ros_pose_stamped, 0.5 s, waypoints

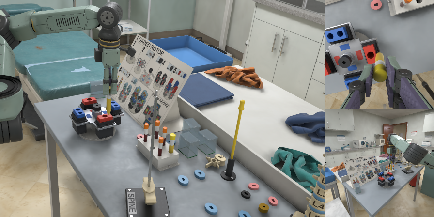R 590 158 227, 0 0 -100, -19 -98 0, 18. Base. Camera 165 -917 788, 45 75 -48, 88 -47 8
pose: {position: {x: 0.5900, y: 0.1577, z: 0.2269}, orientation: {x: -0.995, y: 0.095, z: 0.000, w: 0.000}}
gripper: {position: 0.0178}
base: {forward: 0.0000, left: 0.0000, turn_left: 0.000}

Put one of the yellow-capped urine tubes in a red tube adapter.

pose: {position: {x: 0.5861, y: 0.1817, z: 0.2187}, orientation: {x: -0.995, y: 0.095, z: 0.001, w: 0.001}}
gripper: {position: 0.0145}
base: {forward: -0.0001, left: -0.0001, turn_left: 0.000}
